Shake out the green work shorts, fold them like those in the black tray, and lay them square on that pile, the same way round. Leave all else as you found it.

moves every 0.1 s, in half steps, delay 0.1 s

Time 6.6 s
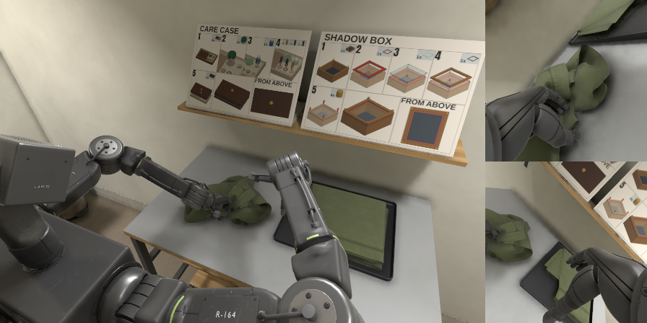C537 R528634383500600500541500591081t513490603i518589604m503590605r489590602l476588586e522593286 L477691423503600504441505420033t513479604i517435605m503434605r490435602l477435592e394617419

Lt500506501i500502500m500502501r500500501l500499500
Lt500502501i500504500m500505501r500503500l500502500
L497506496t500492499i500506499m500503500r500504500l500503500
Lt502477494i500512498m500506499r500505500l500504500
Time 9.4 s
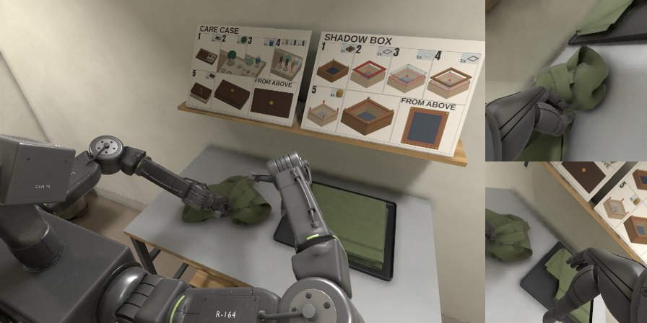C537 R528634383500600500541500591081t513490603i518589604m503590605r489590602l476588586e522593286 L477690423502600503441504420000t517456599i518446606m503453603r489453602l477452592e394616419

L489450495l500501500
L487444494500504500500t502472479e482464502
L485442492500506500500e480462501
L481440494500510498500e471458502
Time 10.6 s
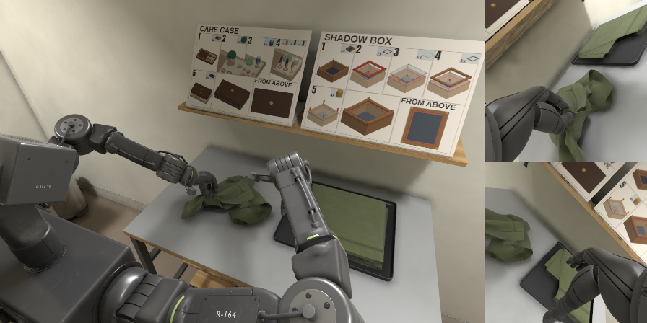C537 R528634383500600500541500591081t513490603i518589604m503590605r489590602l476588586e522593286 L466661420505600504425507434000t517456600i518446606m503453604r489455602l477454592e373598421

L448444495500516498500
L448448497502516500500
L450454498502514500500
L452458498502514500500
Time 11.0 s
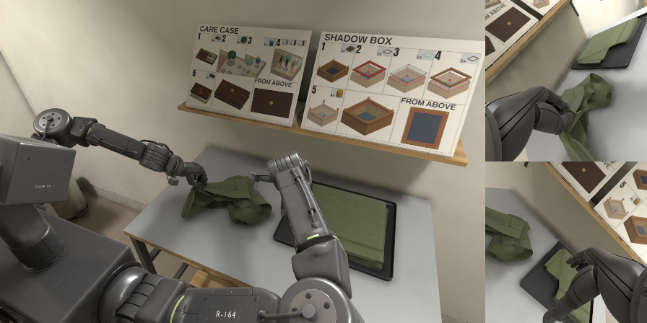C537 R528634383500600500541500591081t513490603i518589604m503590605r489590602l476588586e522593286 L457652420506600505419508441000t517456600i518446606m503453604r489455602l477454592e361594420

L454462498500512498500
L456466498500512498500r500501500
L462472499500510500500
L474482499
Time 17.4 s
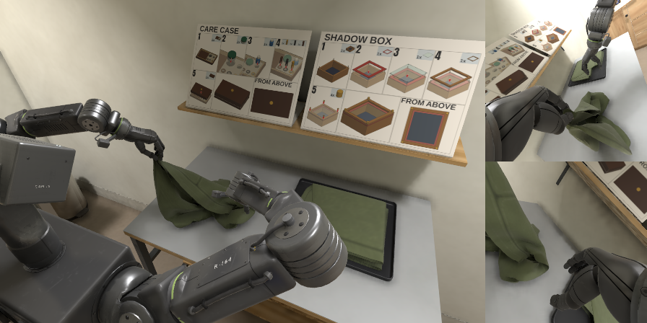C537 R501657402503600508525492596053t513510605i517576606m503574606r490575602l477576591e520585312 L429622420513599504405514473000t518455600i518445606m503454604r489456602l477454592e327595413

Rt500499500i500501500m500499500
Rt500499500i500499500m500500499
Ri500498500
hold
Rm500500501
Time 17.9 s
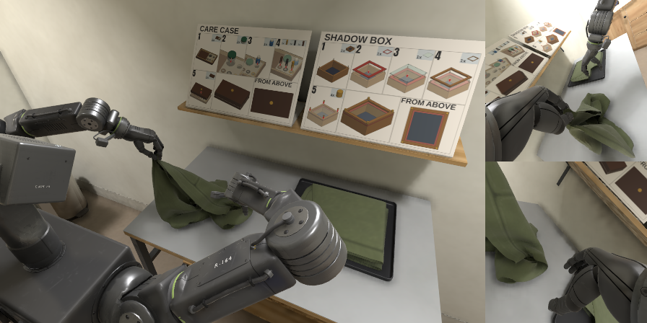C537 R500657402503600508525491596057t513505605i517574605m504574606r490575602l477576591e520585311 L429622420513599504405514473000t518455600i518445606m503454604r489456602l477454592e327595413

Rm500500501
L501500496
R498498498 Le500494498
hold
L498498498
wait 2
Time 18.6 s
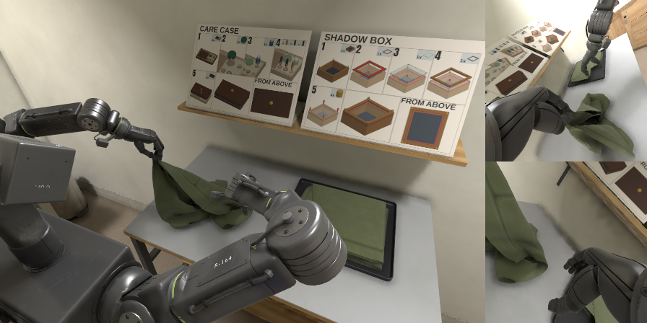C537 R500657402503600508525491596057t513505605i517574605m504574606r490575602l477576591e520585311 L429622420513599504405514473000t518455600i518445606m503454604r489456602l477454592e327595413

L506486501501500496500
L514472504503500494500
L520462505503500490500
L524458505503500490500
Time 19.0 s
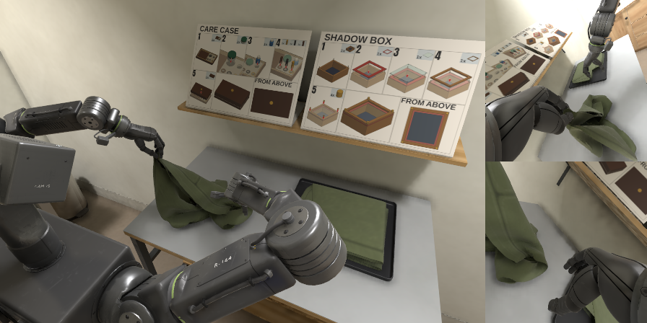C537 R500657402503600508525491596057t513505605i517574605m504574606r490575602l477576591e520585311 L431619421516599504405516473000t518455600i518445606m503454604r489456602l477454592e328594413

L525454507503500488500
L525450507503500488500
L527446509504500486500
L529444510504500484500
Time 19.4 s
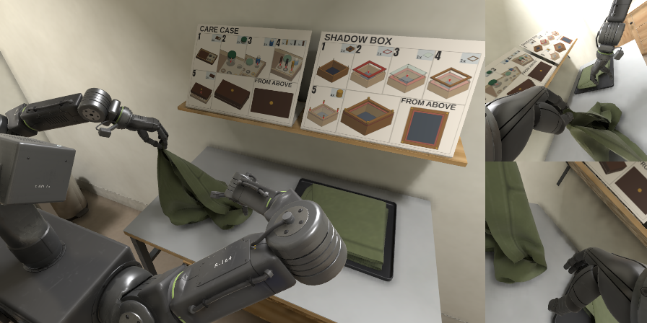C537 R500657402503600508525491596057t513505605i517574605m504574606r490575602l477576591e520585311 L436611422522597506406523474000t518455600i518445606m503454604r489456602l477454592e331592414

L533438512504500484500e524480499
L535434512506500483500
L535432512506500483500
L535430512506500483500
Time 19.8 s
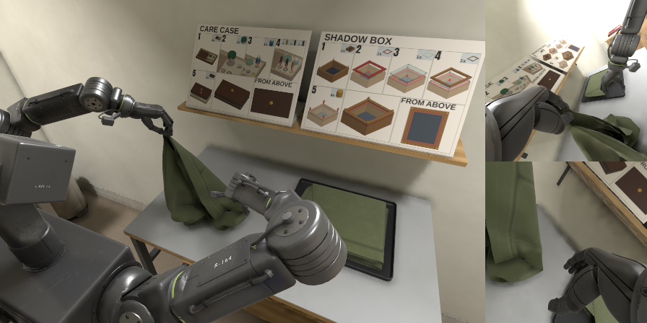C537 R500657402503600508525491596057t513505605i517574605m504574606r490575602l477576591e520585311 L442601425531595509409532475000t518455600i518445606m503454604r489456602l477454592e335589413

L534428514505500480500
R498498498 L534428514505500480500
L534428516507500479500
L532430514506498481500
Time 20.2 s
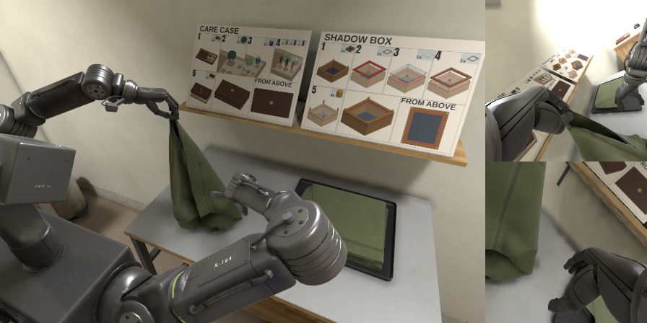C537 R500657402503600508525491596057t513505605i517574605m504574606r490575602l477576591e520585311 L448589428541591511413542476000t518455600i518446606m503454604r489456602l477454592e340587414

L530434514506498481500e527484497
L527436513506500481500e525484497
L525440513506500483500
L523444513504500482500
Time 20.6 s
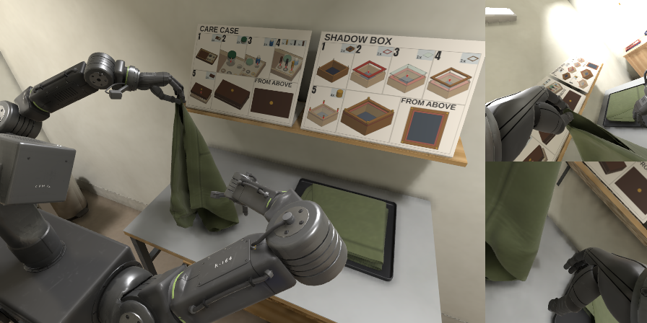C537 R500657402503600508525491596057t513505605i517574605m504574606r490575602l477576591e520585311 L454578430550586514417551477000t518455600i518446606m503454604r489456602l477454592e345584413

L521448511504500484500
L521452511504500484500
L519456510504500486500
L515460508503500488500
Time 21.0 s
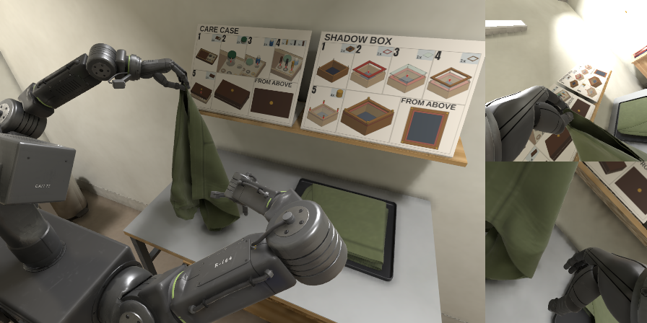C537 R500657402503600508525491596057t513505605i517574605m504574606r490575602l477576591e520585311 L458570433556581515422559478000t518455600i518446606m503454604r489456602l477454592e349583414

L509470505
hold
hold
hold
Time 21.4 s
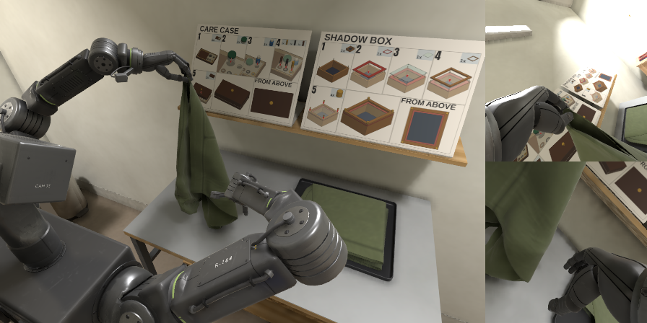C537 R500657402503600508525491596057t513505605i517574605m504574606r490575602l477576591e520585311 L460567434559579516424561479000t518455600i518446606m503454604r489456602l477454592e351583414

hold
hold
hold
hold
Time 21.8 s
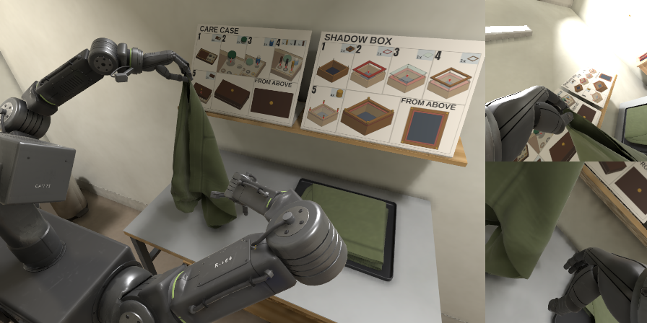C537 R500657402503600508525491596057t513505605i517574605m504574606r490575602l477576591e520585311 L460567434559579516424561479000t518455600i518446606m503454604r489456602l477454592e351583414

hold
hold
hold
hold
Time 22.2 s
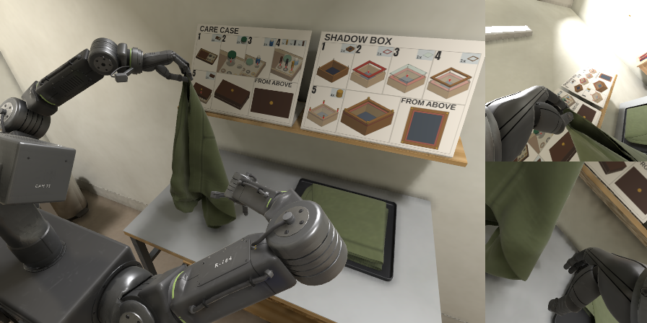C537 R500657402503600508525491596057t513505605i517574605m504574606r490575602l477576591e520585311 L460567434559579516424561479000t518455600i518446606m503454604r489456602l477454592e351583414

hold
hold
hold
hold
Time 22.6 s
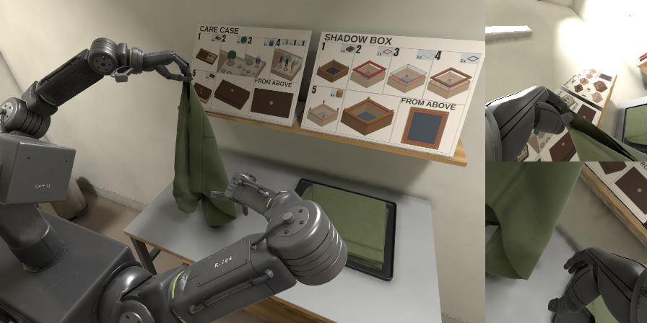C537 R500657402503600508525491596057t513505605i517574605m504574606r490575602l477576591e520585311 L460567434559579516424561479000t518455600i518446606m503454604r489456602l477454592e351583414

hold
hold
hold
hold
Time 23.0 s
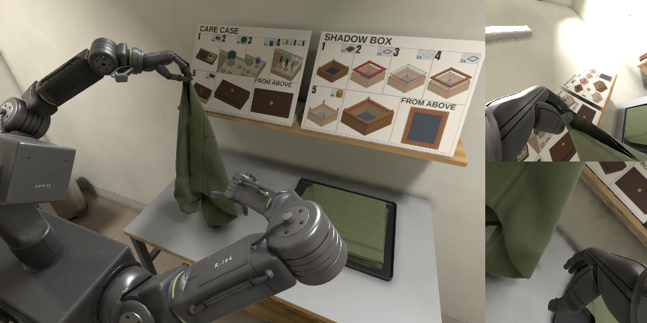C537 R500657402503600508525491596057t513505605i517574605m504574606r490575602l477576591e520585311 L460567434559579516424561479000t518455600i518446606m503454604r489456602l477454592e351583414

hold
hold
L498498500
L498498502 B498500500
L501498506 B496500500
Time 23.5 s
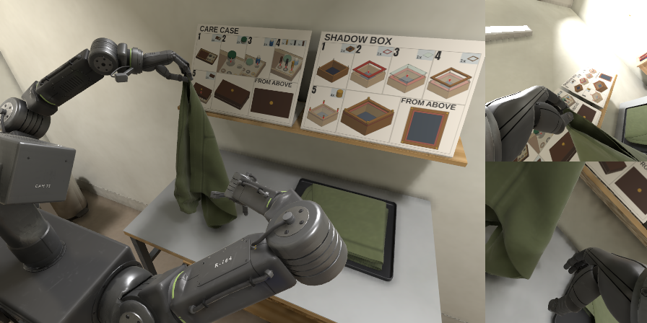C537 R500657402503600508525491596057t513505605i517574605m504574606r490575602l477576591e520585311 L460567434559579516424561479000t518455600i518446606m503454604r489456602l477454592e351583414

L501496508 B494500500
L503496510502500498500 B493500500
L506498515 B491500500
L508498519 B490500500
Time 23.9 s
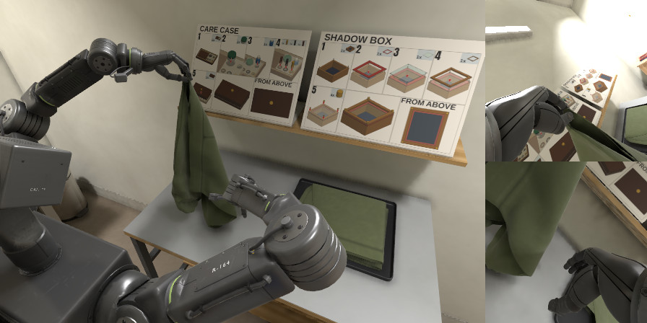C537 R499657399503600508525491596057t513505605i517574605m504574606r490575602l477576591e519585308 L459567433559579517424561479000t518455600i518446606m503454604r489456602l477454592e351583412

L509498523 B488500500
L509496525 B487500500
L511498528 B486500500
L512498530 B485500500
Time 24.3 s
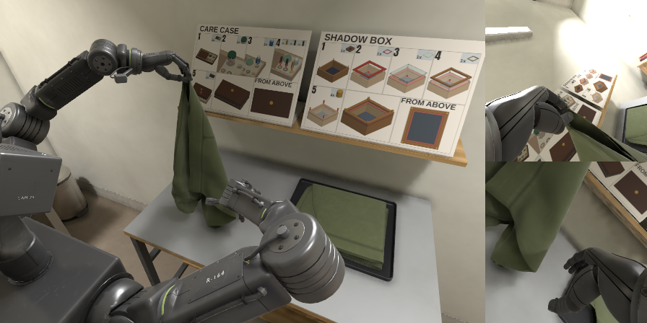C537 R497657394503600508525491596057t513505605i517574605m504574606r490575602l477576591e517585304 L459567433559579517424562479000t518455600i518446606m503454604r489456602l477454592e353584408

L512498534 B484500500
L514498536e532504502 B483500500
L514496536 B483500500
L514498536 B483500500
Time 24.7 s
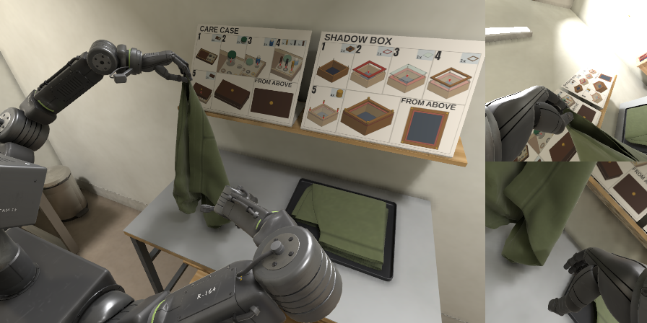C537 R494657388503600508525491596057t513505605i517574605m504574606r490575602l477576591e514585297 L459567433559579516424561479000t518455600i518446606m503454604r489456602l477454592e355585402

L514498536 B483500500
L515498538 B483500500
L514498536 B483500500
L514498534 B483500500
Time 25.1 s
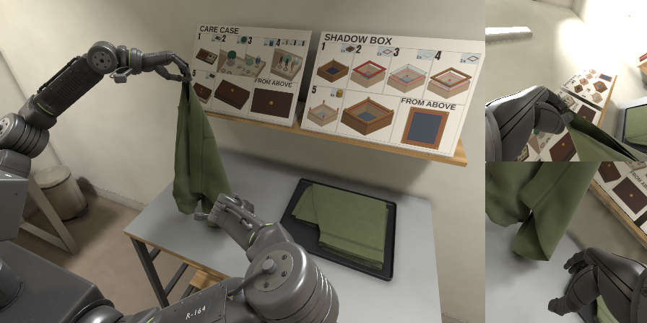C537 R491657382503600508525491596057t513505605i517574605m504574606r490575602l477576591e511585291 L459567433559579516424561479000t518455600i518446606m503454604r489456602l477454592e358587396

L512498534 B484500500
L512496534 B485500500
L512498532 B486500500
L512498530 B486500500
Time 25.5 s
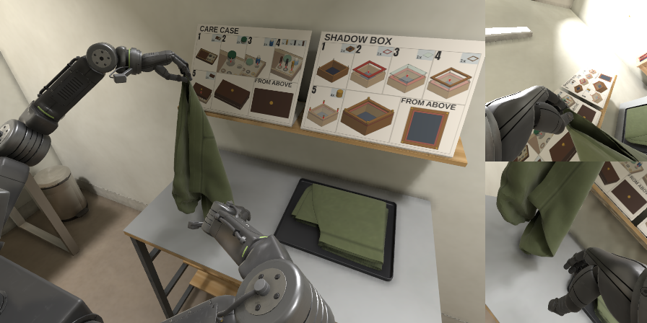C537 R489657376503600508525491596057t513505605i517574605m504574606r490575602l477576591e509585285 L459567433559579516424562479000t518455600i518446606m503454604r489456602l477454592e363587389

L509498525 B488500500
L507496521 B489500500
L506498519 B491500500
L504500517 B492500500
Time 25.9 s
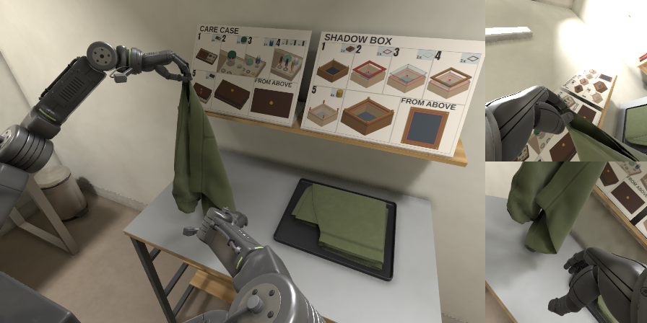C537 R487657371503600508525491596057t513505605i517574605m504574606r490575602l477576591e507585281 L460567433559579516424561479000t518455600i518446606m503454604r489456602l477454592e368588383

L503498510 B494500500
L501498508 B496500500
hold
hold
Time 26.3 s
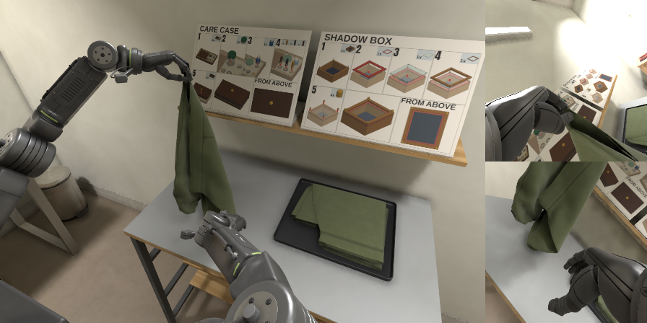C537 R486657370503600508525491596057t513505605i517574605m504574606r490575602l477576591e506585279 L460567433559579517424562479000t518455600i518446606m503454604r489456602l477454592e371587380

hold
hold
hold
hold
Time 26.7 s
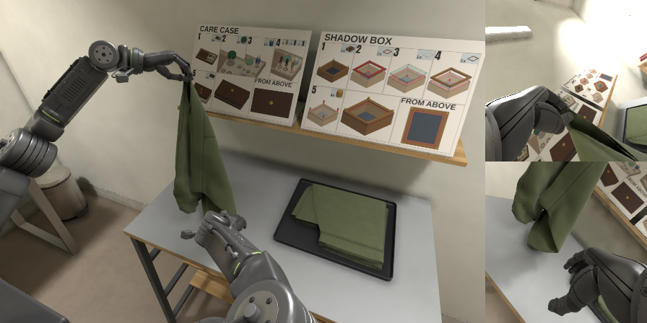C537 R486657370503600508525491596057t513505605i517574605m504574606r490575602l477576591e506585279 L460567434559579517424562479000t518455600i518446606m503454604r489456602l477454592e372587380

hold
hold
hold
hold
hold
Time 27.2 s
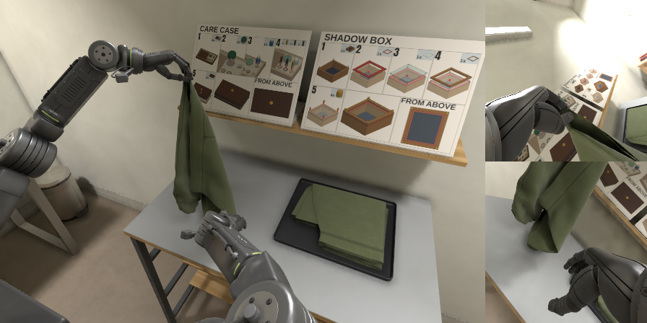C537 R486657370503600508525491596057t513505605i517574605m504574606r490575602l477576591e506585279 L460567434559579517424562479000t518455600i518446606m503454604r489456602l477454592e372587380

hold
hold
hold
hold
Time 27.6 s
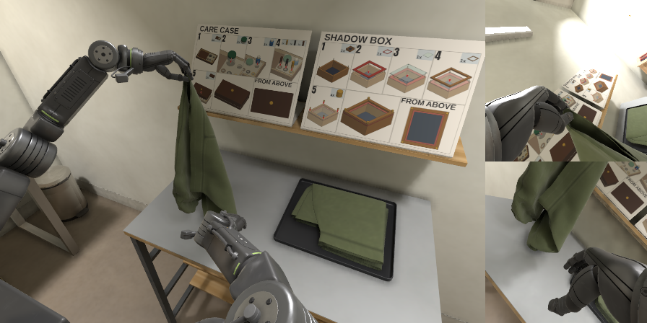C537 R486657370503600508525491596057t513505605i517574605m504574606r490575602l477576591e506585279 L460567434559579517424562479000t518455600i518446606m503454604r489456602l477454592e372587380

hold
hold
hold
L499496494500494498500
L501496492500486498500
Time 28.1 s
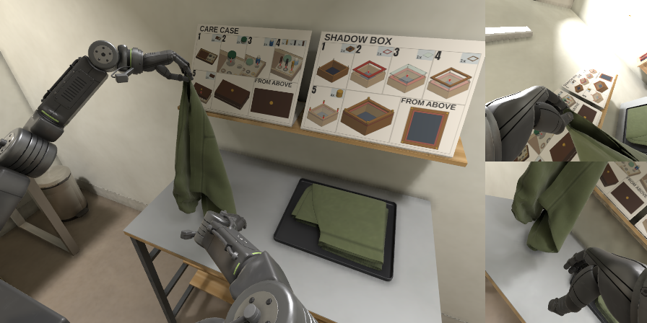C537 R486657370503600508525491596057t513505605i517574605m504574606r490575602l477576591e506585279 L460567434559579517424562478000t518455600i518446606m503454604r489456602l477454592e371587380

L503494490502480496500
L505494489502478496500
L505494489503476494500
L508496487502476496500
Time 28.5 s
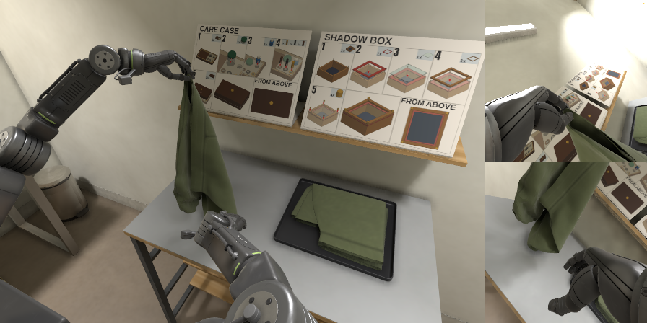C537 R486657370503600508525491596057t513505605i517574605m504574606r490575602l477576591e506585279 L461566433558577525429563470000t518455600i518446606m503454604r489456602l477454592e366586381

L509494489503472494500
L512494487503470494500
L512492487503468494500
L512492485503466494500
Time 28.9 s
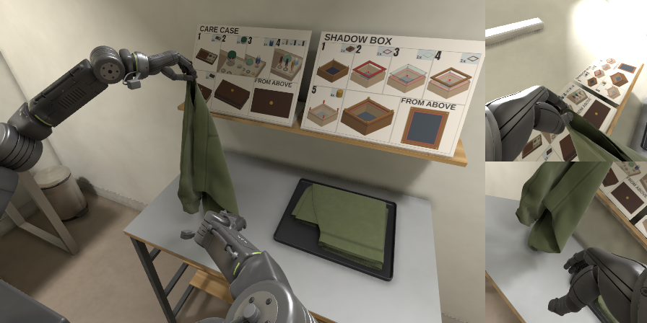C537 R486657370503600508525491596057t513505605i517574605m504574606r490575602l477576591e506585279 L464566432555575535436566460000t518455600i518446606m503454604r489456602l477454592e364582379

L514492486503464494500e514460466
L514492486505462495500e523462461
L516492486505462495500e534466458
L516490486506462497500
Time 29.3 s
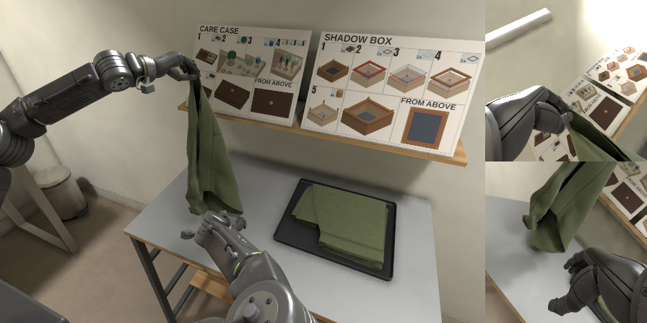C537 R486657370503600508525491596057t513505605i517574605m504574606r490575602l477576591e506585279 L466565430549573548448568449000t518455600i518446606m503454604r489456602l477454592e366576373

L516490488504462497500
L514490488506464497500
L514492488507464495500
L512490487507466495500e556508473
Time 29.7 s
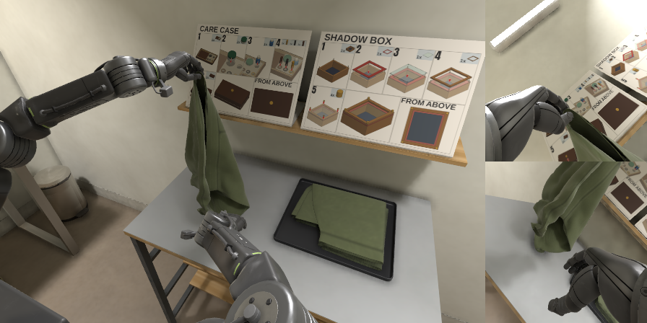C537 R486657370503600508525491596057t513505605i517574605m504574606r490575602l477576591e506585279 L469564429539571559460571441000t518455600i518446606m503454604r489456602l477454592e374573367

L511492489504468497500e559518479
L511494491504472497500e561524484
L509494493504474499500e561526480
L509496493504476499500e562526476
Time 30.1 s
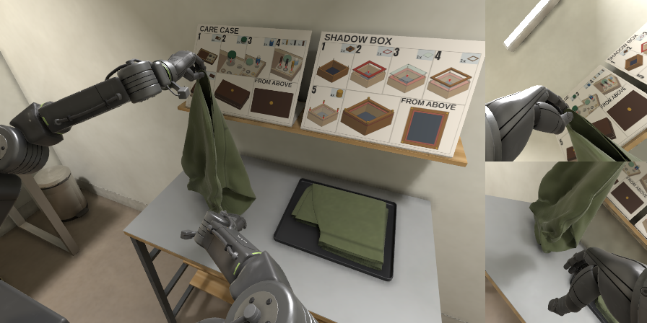C537 R486657370503600508525491596057t513505605i517574605m504574606r490575602l477576591e506585279 L472563428530568567472573437000t518455599i518446606m503454604r489456602l477454592e383576363

L507494491504476499500e562528472
L507494491504478499500e560528469
L503496492502484498500
hold
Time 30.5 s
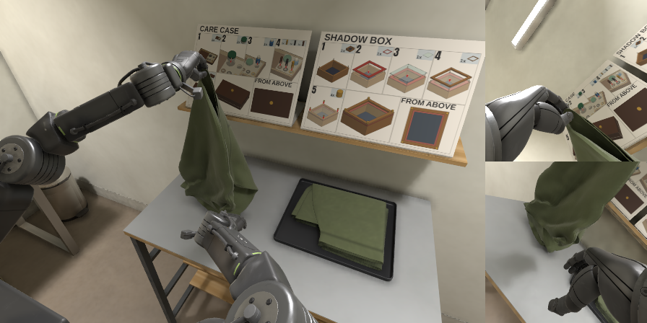C537 R486657370503600508525491596057t513505605i517574605m504574606r490575602l477576591e506584279 L473562427521567571480574436000t518455599i518446606m503454604r489456602l477454592e392580359

hold
hold
hold
hold
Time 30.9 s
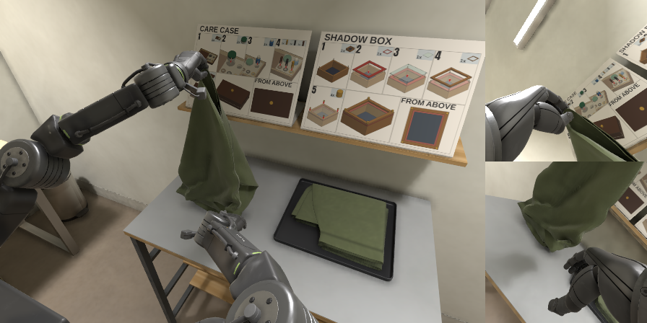C537 R486657370503600508525491596057t513505605i517574605m504574606r490575602l477576591e506584280 L473562427521567571481574436000t518455599i518446606m503454604r489456602l477454592e393580358

hold
hold
L492498497
hold
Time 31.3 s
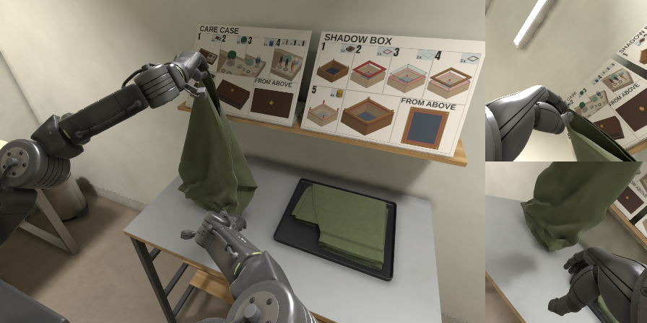C537 R486657370503600508525491596057t513505605i517574605m504574606r490575602l477576591e506584279 L473562427521567571481574436000t518455599i518446606m503454604r489456602l477454592e393580358

hold
hold
hold
hold
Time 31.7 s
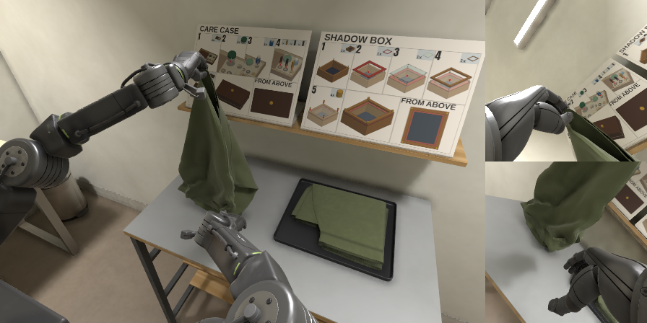C537 R486657370503600508525491596057t513505605i517574605m504574606r490575602l477576591e506584280 L473562427521567571481574436000t518455599i518446606m503454604r489456602l477454592e392580358

hold
hold
hold
hold
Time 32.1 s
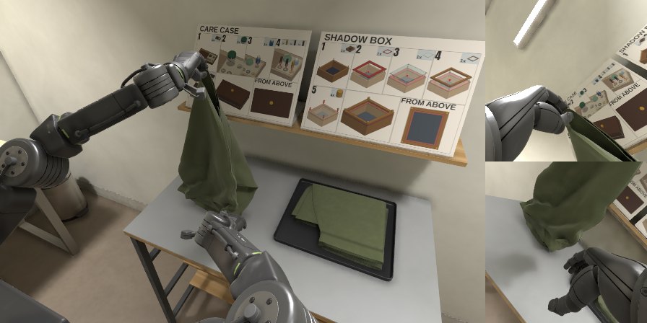C537 R486657370503600508525491596057t513505605i517574605m504574606r490575602l477576591e506584280 L473562427521567571481574436000t518455599i518446606m503454604r489456602l477454592e392580358

hold
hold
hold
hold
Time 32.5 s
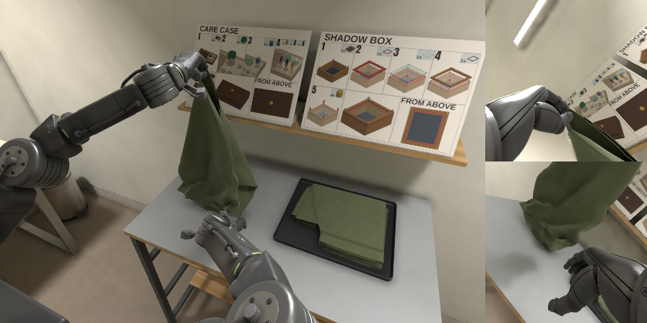C537 R486657370503600508525491596057t513505605i517574605m504574606r490575602l477576591e506584280 L473562427521567571481574436000t518455599i518446606m503454604r489456602l477454592e392580358

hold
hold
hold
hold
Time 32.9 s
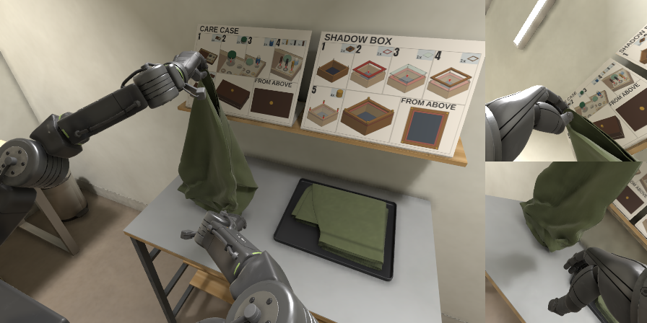C537 R486657370503600508525491596057t513505605i517574605m504574606r490575602l477576591e506584280 L473562427521567571481574436000t518455599i518446606m503454604r489456602l477454592e392580358

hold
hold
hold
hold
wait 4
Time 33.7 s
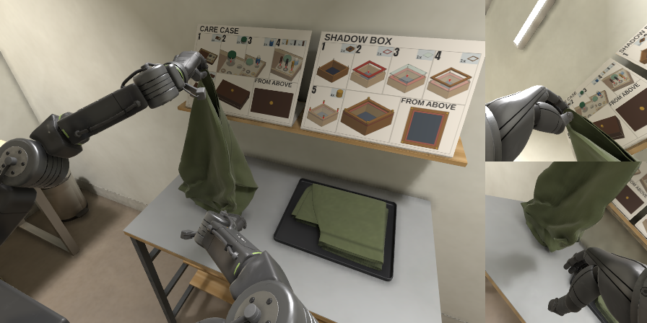C537 R486657370503600508525491596057t513505605i517574605m504574606r490575602l477576591e506584280 L473562427521567571481574436000t518455599i518446606m503454604r489456602l477454592e392580358

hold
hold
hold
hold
